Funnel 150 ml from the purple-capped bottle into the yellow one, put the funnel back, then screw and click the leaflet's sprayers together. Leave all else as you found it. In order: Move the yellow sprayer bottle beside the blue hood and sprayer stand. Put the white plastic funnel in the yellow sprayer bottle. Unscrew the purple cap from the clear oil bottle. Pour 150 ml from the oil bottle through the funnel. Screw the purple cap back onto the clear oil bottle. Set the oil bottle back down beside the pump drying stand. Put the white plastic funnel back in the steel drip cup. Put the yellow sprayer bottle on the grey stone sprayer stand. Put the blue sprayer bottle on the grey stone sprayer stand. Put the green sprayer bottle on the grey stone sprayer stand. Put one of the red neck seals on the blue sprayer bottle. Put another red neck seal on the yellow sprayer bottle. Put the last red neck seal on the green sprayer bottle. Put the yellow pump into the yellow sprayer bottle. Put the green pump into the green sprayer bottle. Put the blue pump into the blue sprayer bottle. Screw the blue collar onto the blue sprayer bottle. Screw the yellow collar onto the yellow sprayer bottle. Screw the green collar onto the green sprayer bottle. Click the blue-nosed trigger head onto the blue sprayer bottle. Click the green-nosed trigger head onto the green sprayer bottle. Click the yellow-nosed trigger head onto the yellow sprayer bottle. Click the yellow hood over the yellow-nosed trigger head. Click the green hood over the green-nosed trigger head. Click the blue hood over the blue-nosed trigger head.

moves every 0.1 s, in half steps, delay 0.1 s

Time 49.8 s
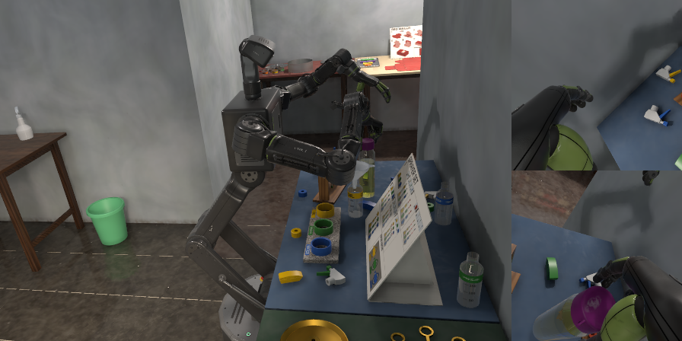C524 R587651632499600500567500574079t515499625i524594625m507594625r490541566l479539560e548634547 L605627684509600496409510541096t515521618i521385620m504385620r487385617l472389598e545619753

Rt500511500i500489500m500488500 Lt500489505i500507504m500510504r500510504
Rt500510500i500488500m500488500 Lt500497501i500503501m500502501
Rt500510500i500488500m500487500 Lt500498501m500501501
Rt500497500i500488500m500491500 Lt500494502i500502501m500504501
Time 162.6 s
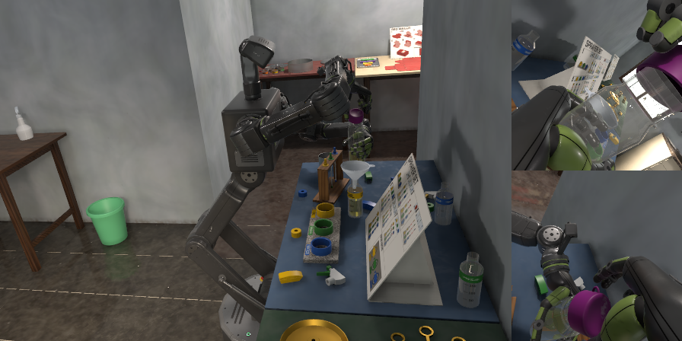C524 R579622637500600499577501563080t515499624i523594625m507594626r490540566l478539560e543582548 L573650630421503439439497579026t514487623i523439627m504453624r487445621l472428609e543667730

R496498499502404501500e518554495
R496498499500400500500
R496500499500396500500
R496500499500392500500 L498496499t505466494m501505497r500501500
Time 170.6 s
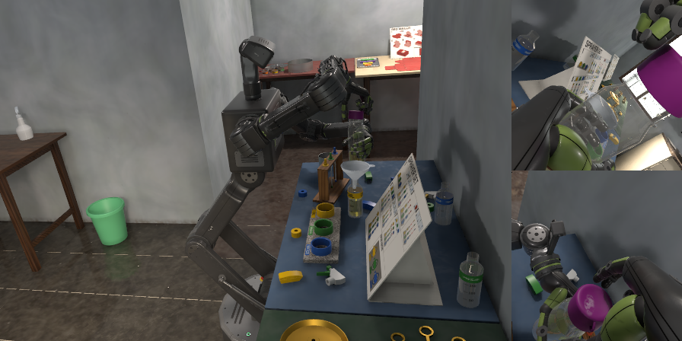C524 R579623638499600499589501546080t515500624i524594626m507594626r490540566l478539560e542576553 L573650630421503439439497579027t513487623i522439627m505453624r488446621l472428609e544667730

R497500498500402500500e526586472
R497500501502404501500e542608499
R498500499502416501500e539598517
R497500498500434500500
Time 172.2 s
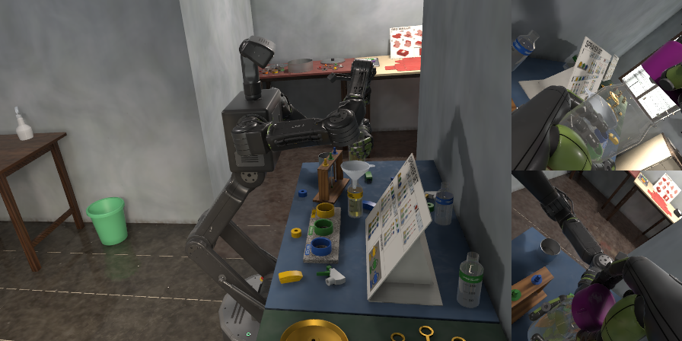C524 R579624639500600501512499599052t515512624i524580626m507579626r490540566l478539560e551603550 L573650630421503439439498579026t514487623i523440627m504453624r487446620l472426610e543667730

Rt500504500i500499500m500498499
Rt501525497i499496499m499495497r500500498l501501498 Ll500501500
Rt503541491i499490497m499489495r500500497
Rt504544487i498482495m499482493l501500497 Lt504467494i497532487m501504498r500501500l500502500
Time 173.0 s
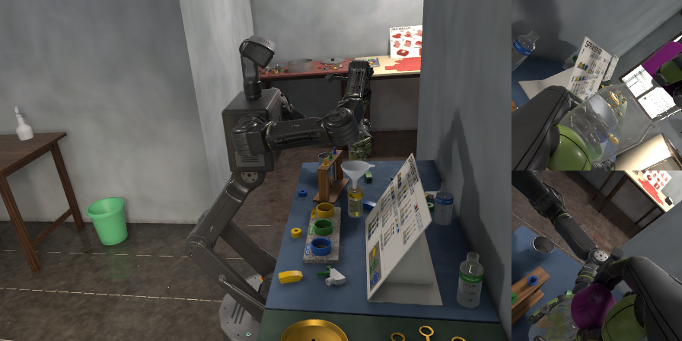C524 R579624639500600500527500596048t515514625i524577625m507576625r490540561l479539555e550602549 L573650630421503439439498579026t513487623i522440627m505453624r487445621l472427609e543667730

R496498499500564500500e484454491
R496498499500564500500t504543486r500501498l500501498
R496498499500564500500 Lt505464493m500504498r501502499l499502500
R496498502500566500500
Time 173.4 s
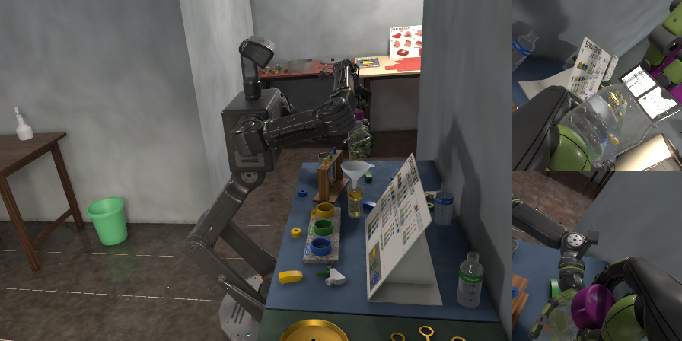C524 R579624639499600500567500574048t515514625i524577625m506576625r491541558l479541553e547593547 L573650630421503439439498579027t513487623i522439627m505452625r487445621l472427609e543667730

R496498502500566500500m500479493r499501498l500501498 Lt505465494
R496498502500566500500
R494496501500564500500
R494498501500566500500r500502499e497456551
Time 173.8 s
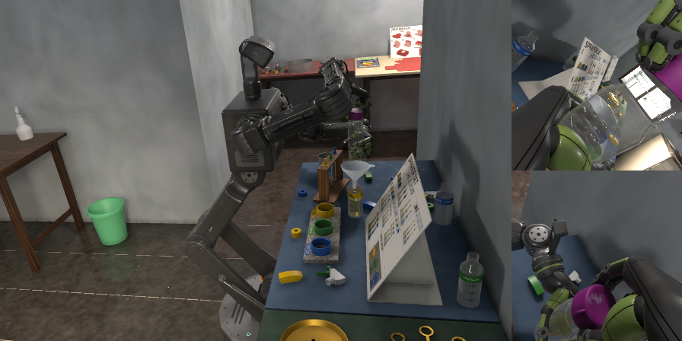C524 R579625639499600500594501533048t514514624i524577625m506576625r490542556l478542551e546584553 L573650630421503439439498579027t513488623i522439627m505453624r488445621l472427609e543668730

R496498502500566500500
R496498502500566500500 Lt506466494i497532487
R496498502502564501500
R495498504502564501500e499476565
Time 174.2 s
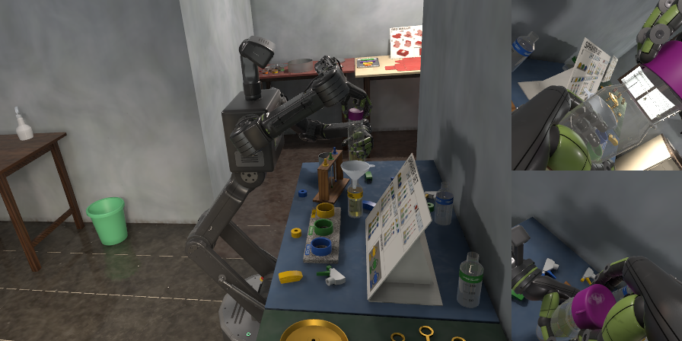C524 R579625639500600500599500485048t513514624i524577625m506576625r490543555l478542551e546576564 L573650630421503439438499579027t513487623i521439627m505453624r488445621l472427609e543668730

R495498504499564502500e487462569 Lt506464493i498532487l499503500
R495498504499564502500e484466569
R495498504500566500500
R496498502502566501500
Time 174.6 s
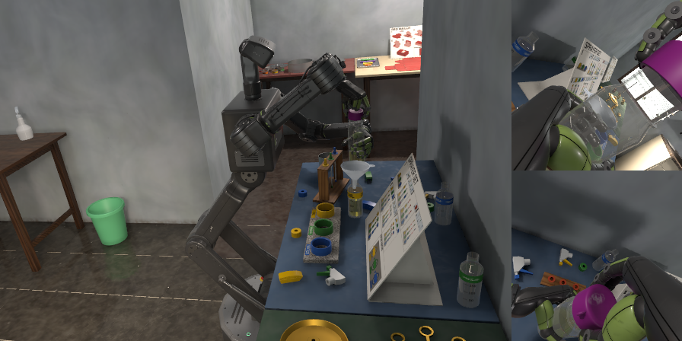C524 R579625639500600500581500441048t512514624i524577625m506577625r490543555l478542551e544569577 L573650630421502438438499579026t513487623i521439627m505453624r488445621l471428609e543668730

R496498502501564503500t508542486
R496498502501558503500
R496500502501548503500
R493500503502526501500
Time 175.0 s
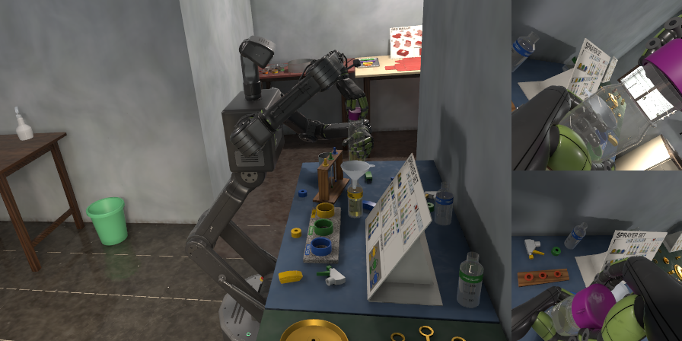C524 R580624639500600500546500411048t515514624i524578625m506577625r490543555l478542551e544570588 L573650630421502438438499579026t514487623i521439627m505453624r488445621l471428609e543668730

hold
R494498501
hold
R497498498500500500500 Lt506465494
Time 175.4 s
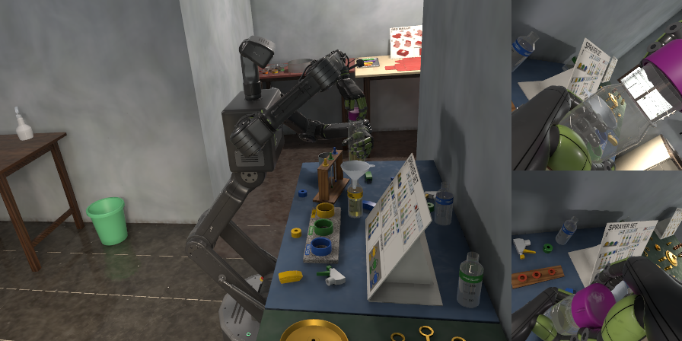C524 R579624639500600500540500408048t515515624i524578625m506577625r490543555l478542551e544571590 L573650630421502438438499579026t514487623i521439627m505453624r488445621l471428609e543668730

hold
R497498501
hold
R497498498500500500500
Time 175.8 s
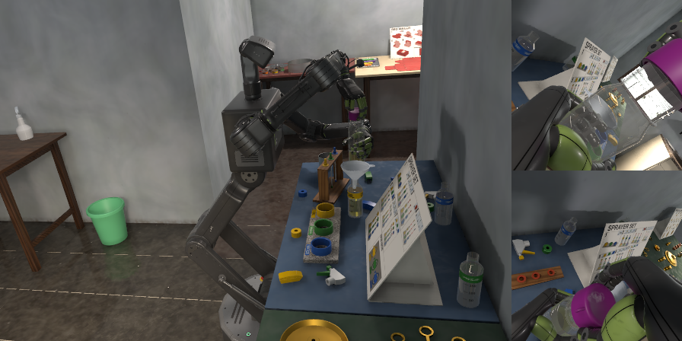C524 R580624639501600500539499408048t516515624i524578625m506577625r490543555l478542551e544571590 L573650630421502439439498579027t514488623i521439627m505453624r488445621l471429609e543668730

hold
hold
hold
Rt503534492i498481497m500482495
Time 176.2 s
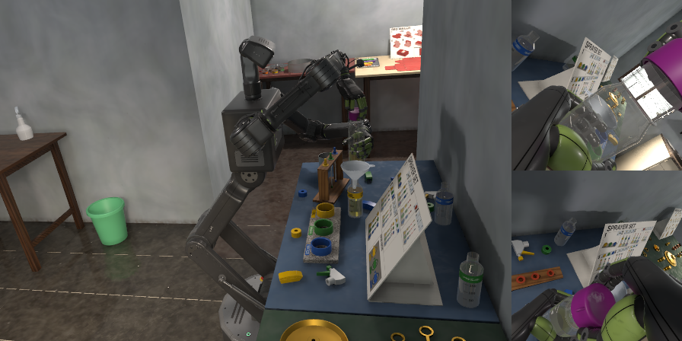C524 R580624639501600499539499408048t516515624i524578625m506577625r490543555l478542551e544571590 L573650630421502439439498579027t515488623i521439627m505453624r488445621l471429609e543668730

Rt501514498i499493499m500493498
Rt500499500i500501500m500501500
Rt500497500i500503500m500503500 Lt504465493r500501500
Rt500496500i500504500m500504500
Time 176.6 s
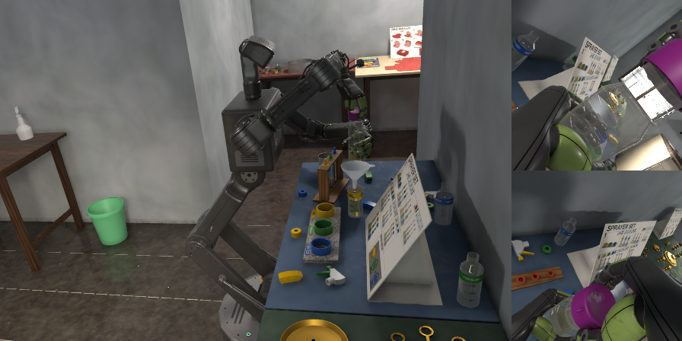C524 R580624639501600499539499408052t515513624i524580625m506579625r490543555l478542551e544571590 L573650630421502439439498579027t515488623i521439627m505453624r488445621l471429609e543668730

Rt500486499i500515500m500514500r500499502l500499501
Rt500485499i500515500m500520499r500498506l500498505
Rt500490500i500509500m500512500r500498504l500499504
Rt500498500m500503499r500499507l501499506
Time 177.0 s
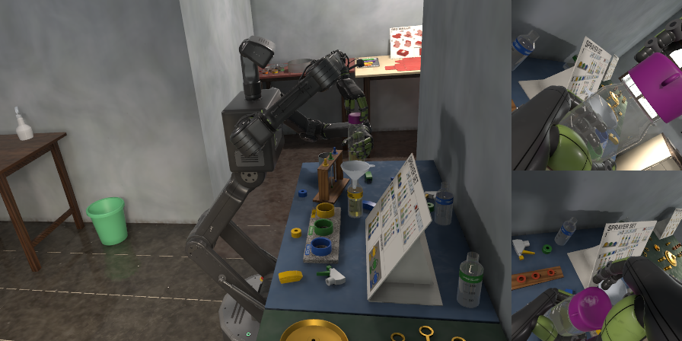C524 R579624639501600500539499408081t515499624i524594626m506596625r490541559l478540554e544571590 L573650630421503439439497579026t515487623i521439627m505453624r487445621l471429609e544667730

Rm500497500r500499505
R497498498500498500500r500499505l501499504 Lt503465494m500504498r500502499l500502500
R496498502502480501500r500500502l500500502
R497498505502458501500r500500501l500500501
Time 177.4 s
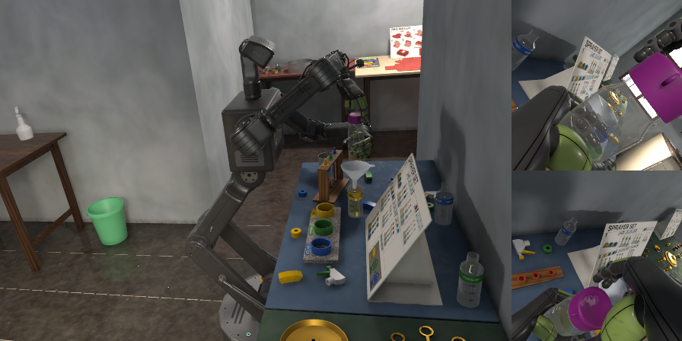C524 R579624639500600500542500409080t515499624i524595626m506594625r490540565l479539559e544571590 L573650630421503439439497579027t514488623i521439627m505453624r487445621l471429609e544667730

R496498502500434500500
R496498499500412500500
R495498497501402498500e499502417
R498498496501402498500
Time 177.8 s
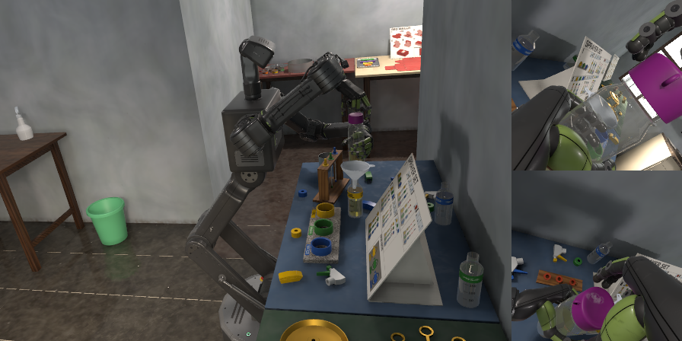C524 R579625640499600500583501444080t515499624i524595626m506594625r490540566l479539559e544570580 L573650630421503439439497579027t514488623i521439627m504453624r487446621l471429609e544667730

R497498498501404498500
R497498498501404498500
R498498496500402500500e503548415
R498498496500402500500 Lt503465493i497531487m500505497r500501500
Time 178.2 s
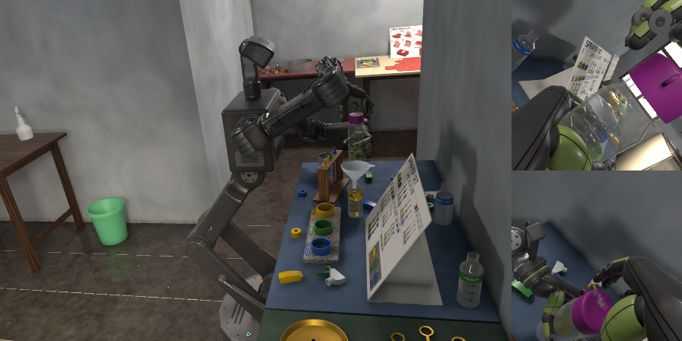C524 R579625640499600500599501514080t515499624i524595626m506594625r490540566l479539559e545576561 L573650630421503439439497579027t514488623i521439627m504453624r487446621l471429609e544667730

R497498498501400498500
R499500497501402498500
R499498497500402500500 Lt503463492i496531487m501506497r500502499
R499500497502402501500 Lt503462492r500503499
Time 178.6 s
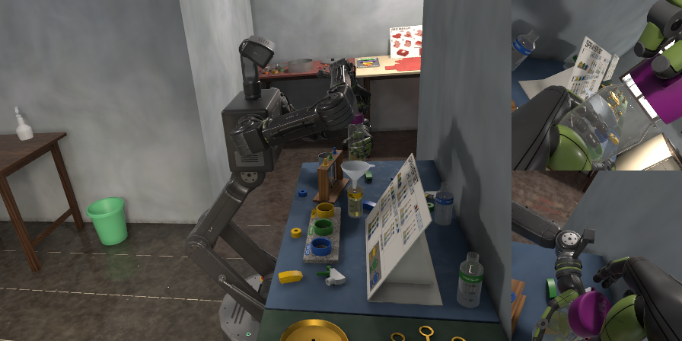C524 R579625640500600500564500577080t515499624i524595626m506594625r490540566l479539559e546589548 L573650630421503439439497579025t514487623i523442626m504453624r487445621l471429609e543667730

R498500499503418499500 Lm500505498
R498500499501440498500 Lm500503499r500502499
R496498499500466500500 Lm500504498
R496498499500488500500 Lt503463492m501505497
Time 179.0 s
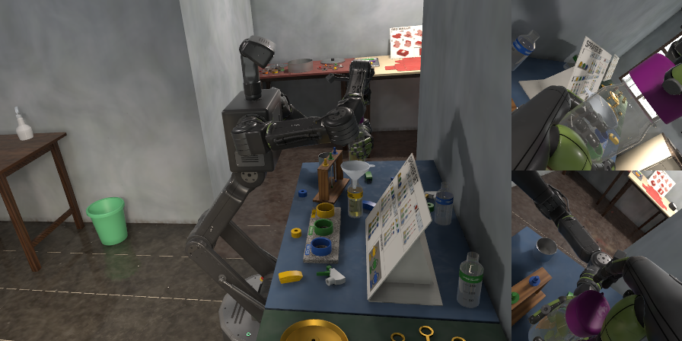C524 R579625640499600501514499599080t515499624i524595626m506594625r490540566l479539559e550601549 L573650630421503439439497579026t514487623i522439627m504453624r487446621l471429609e543667730

hold
Lt503464493i497532487m500504499r500501500
Lm500502499
hold
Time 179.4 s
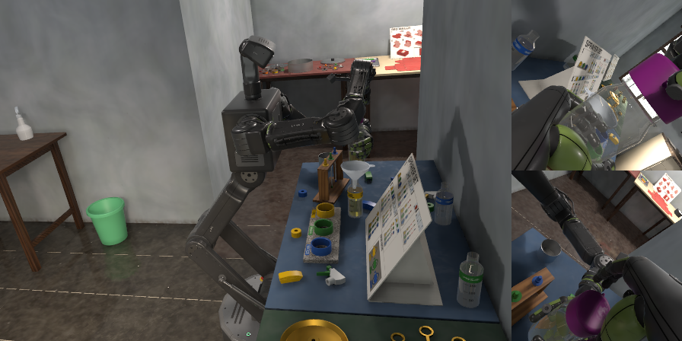C524 R579625640499600501512499599080t515499624i524595626m506594625r490540566l479539559e551602550 L573650630421503439439497579026t514487623i522439627m505453624r487445621l471429609e543667730

Lm500504498
hold
hold
R497506491t500513500i500491499m500489500e496498492
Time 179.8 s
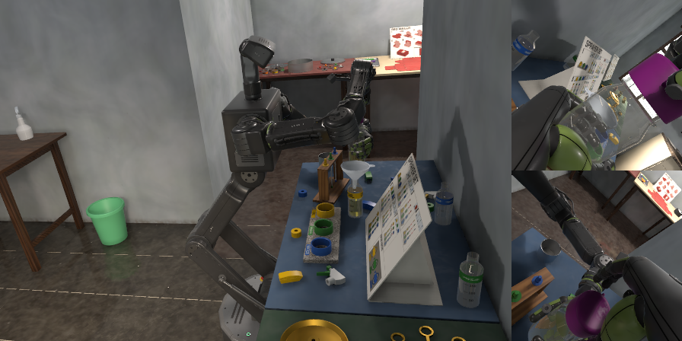C524 R579625640499600501512499599080t515499624i524595626m506594625r490540566l479539559e551602550 L573650630421503439439497579026t513487623i521439627m505453624r487445621l471429609e543667730

R495514487t500514500i500490499m500488500
R495510489t500513500i500490500m500488500
R496502495t500511500i500487500m501500500
Rt500510500i500488500
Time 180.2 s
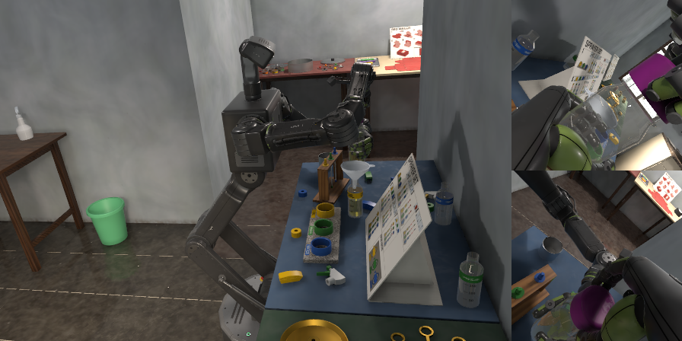C524 R579627638499600501512499599055t515513624i524583625m506583625r490540566l479539559e550602548 L573650630421503439439497579026t513487623i521439627m505453624r487445621l471429609e544667730

Rt500497500i500488500m500503500
Rt501512498i499494499m500491499r500500499l500500499
Rt502529494i498487498m499483497r500500497l500500497
Rt503542488i498482496m499479495l501500497
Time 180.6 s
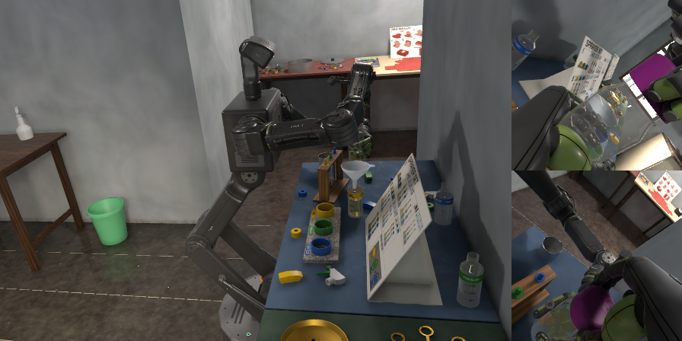C524 R579627638499600501512499599051t515514624i524578626m506582625r490540565l479539559e550602548 L573650630421503439439497579026t514487623i521439627m505453624r487445621l471429609e544667730

R497498498500504500500i498481496r500500497
R498496499500520500500t504542486i498477495m500480495r500500497l501501498
R498496499501540498500l501500498
R497496498501566498500r500500497l500500498
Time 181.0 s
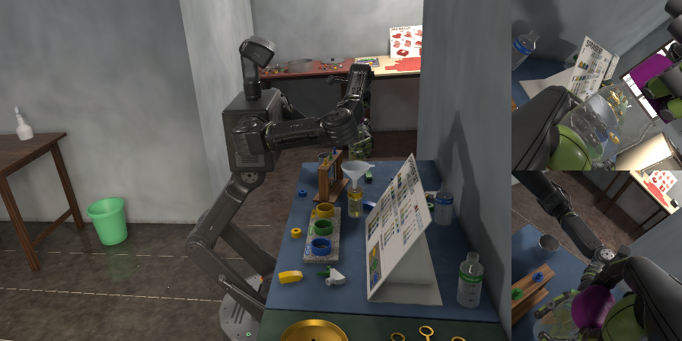C524 R579627638498600500522501597048t514516624i525578625m506580625r490540561l479540556e550601547 L573650630421504439439497579026t514487623i521439627m505453624r487445621l471429609e544667730

R496496499501584498500r500500497l500500498
R497496501503578499500 Lt502465493r501502499
R497496501503566499500t506541486r500501498l500501498
R497498501500558500500e494456520
